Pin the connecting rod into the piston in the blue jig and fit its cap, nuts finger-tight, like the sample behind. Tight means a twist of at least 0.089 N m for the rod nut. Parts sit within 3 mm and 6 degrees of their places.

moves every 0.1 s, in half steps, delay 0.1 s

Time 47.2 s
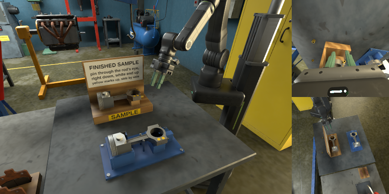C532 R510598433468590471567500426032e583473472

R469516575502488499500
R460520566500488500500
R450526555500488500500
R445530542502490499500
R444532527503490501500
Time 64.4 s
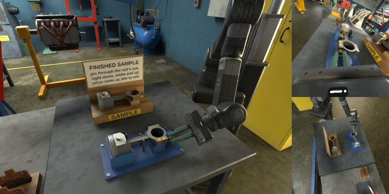C532 R521609351411537473464480591014e581508411

R501498497406500463500
R500498496409500464500
R501496497410500466500
R501496497434500473500
R500498500471500488500
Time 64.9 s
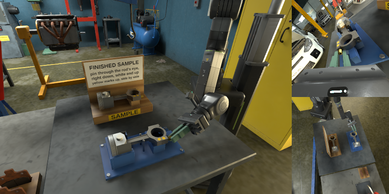C532 R522608350422530445471560574013e570506417

R500498500492500497500
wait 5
R498498501
hold
hold
R499498503501500502510
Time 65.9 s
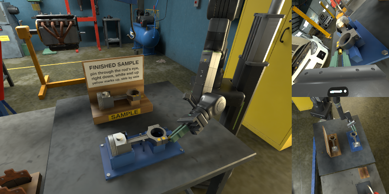C532 R522608350422529444472563572013e569506417

R499498503504500503506
R499498503512500505500
R499498503542500516500
R500500504574500529500
R500500504588500535500
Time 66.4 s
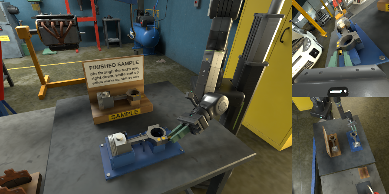C532 R521608351418535455466534588019e574505416

R501500506590500534500
R499500507593500535500
R499498507597502539500
R499498507603502541500
R499496507605500542500
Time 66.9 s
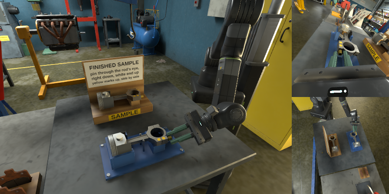C532 R521608352406530487471441575019e585513406

R501496506596500538490
R502496504554502521500
R501498502501502502500
R498500501447500480500
R499502498409498464500
